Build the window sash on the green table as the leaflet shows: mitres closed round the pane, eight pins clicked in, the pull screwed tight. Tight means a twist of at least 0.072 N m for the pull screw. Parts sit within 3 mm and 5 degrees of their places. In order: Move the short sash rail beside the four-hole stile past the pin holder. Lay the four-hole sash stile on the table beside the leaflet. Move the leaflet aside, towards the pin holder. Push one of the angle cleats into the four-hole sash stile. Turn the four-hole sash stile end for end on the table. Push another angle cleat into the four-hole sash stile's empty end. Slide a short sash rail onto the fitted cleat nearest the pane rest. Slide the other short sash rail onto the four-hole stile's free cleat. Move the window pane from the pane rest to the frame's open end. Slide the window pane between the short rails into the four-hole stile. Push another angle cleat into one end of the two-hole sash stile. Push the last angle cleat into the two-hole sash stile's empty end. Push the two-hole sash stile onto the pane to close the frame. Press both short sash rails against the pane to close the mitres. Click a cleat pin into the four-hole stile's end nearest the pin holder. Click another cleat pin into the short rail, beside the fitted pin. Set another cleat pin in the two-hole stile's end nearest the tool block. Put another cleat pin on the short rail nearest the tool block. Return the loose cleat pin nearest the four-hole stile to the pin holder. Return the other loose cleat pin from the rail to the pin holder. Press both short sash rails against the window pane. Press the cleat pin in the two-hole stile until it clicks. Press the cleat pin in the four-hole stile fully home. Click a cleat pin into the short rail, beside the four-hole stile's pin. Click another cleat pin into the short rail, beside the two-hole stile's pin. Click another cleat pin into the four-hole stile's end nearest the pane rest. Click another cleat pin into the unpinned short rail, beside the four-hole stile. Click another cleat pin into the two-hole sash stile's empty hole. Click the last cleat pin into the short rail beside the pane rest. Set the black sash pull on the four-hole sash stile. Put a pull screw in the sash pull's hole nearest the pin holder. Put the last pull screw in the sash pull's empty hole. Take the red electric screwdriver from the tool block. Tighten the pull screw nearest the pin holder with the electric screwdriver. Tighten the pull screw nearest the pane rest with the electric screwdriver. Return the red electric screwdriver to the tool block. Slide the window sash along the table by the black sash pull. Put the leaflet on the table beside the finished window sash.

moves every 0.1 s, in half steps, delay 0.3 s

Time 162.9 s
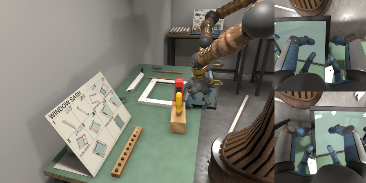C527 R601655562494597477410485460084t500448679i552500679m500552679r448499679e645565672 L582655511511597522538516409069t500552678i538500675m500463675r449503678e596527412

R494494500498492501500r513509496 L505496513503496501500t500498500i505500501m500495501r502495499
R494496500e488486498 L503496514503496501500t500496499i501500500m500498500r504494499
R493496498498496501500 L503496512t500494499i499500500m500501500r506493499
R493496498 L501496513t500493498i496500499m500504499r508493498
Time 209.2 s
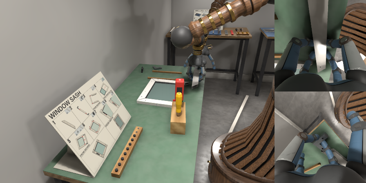C527 R622657653497600500471499404013t500483677i616500677m500516678r384500677e683526713 L601658600499600498590502544049t500535677i534496677m502467677r464503677e556561512

R493498472
R493498472
R497498482e482502492
hold
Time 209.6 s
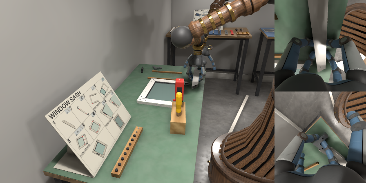C527 R620657649497600500471499404012t500483677i616500677m500515678r384500677e681527712 L601658600499600498590502544049t500535677i534496677m502467677r464503677e556561512

Li485515494r517486492
hold
hold
hold
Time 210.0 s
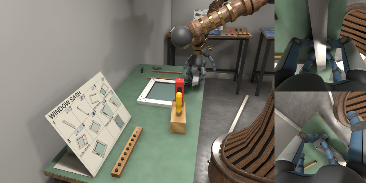C527 R619657646497600500471499404012t500483677i616500677m500515678r384500677e678528711 L601658600499600498590502544049t500535677i534496677m502467677r464503677e556561512

R500500500
hold
hold
Rt500509495m500485491
Rt500503498m500495497
